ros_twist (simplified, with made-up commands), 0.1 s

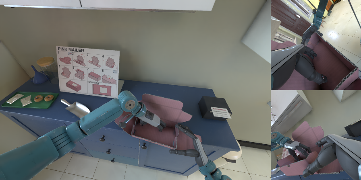R 395 -126 847, 26 96 -12, 91 -20 37, 96, tips 15 -9 124, 21 103 125, 6 105 125. L 447 -15 829, 21 -5 -98, 12 99 -3, 78, tips 15 0 124, 21 -93 125, 4 -93 125. Base. Head 10 44. Camera 151 14 1362, 71 13 -69, 18 -98 0

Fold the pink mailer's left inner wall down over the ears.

right_twist: {linear: {x: 0.009, y: 0.001, z: 0.007}, angular: {x: 0.00, y: 0.00, z: 0.00}}
right_gripper: {position: 0.096}
right_thumb: {thumb_x: 0.000, thumb_y: 0.000, thumb_z: 0.000}
right_index: {index_x: 0.000, index_y: 0.000, index_z: 0.000}
right_middle: {middle_x: -0.012, middle_y: -0.013, middle_z: -0.005}
left_twist: {linear: {x: -0.019, y: 0.082, z: 0.205}, angular: {x: 0.00, y: 0.00, z: 0.00}}
left_gripper: {position: 0.056}
left_thumb: {thumb_x: 0.000, thumb_y: -0.037, thumb_z: 0.000}
left_index: {index_x: 0.000, index_y: 0.039, index_z: 0.000}
left_middle: {middle_x: 0.000, middle_y: 0.037, middle_z: 0.000}
cmd_vel: {linear: {x: 0.000, y: 0.000}, angular: {z: 0.00}}
head: {pan: 0.00, tilt: 0.00}
